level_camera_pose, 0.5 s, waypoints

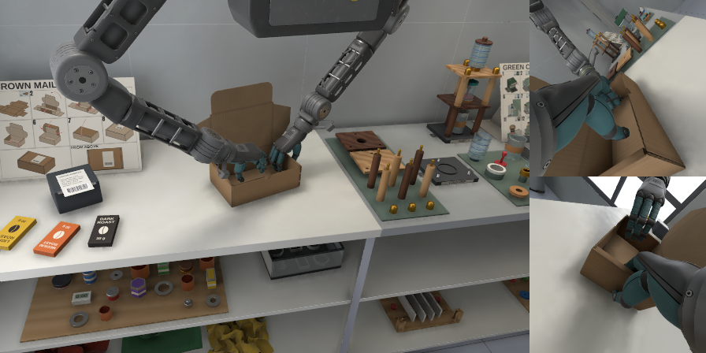R 106 738 1176, 0 100 0, -86 0 -52, 10, tips 15 43 121, 21 67 124, 4 68 123, -12 69 121. L -9 690 1065, 11 92 39, -84 29 -45, 50, tips 15 -14 125, 21 -79 126, 4 -79 125, -13 -80 122. Base. Camera 762, 3 55 84, 100 -5 0
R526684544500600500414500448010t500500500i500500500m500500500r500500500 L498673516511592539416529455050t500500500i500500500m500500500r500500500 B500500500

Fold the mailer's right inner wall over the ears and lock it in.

R526684544500600500414500448000t503516494i499484496m500493498r500497500 L504663516524586545409537479050
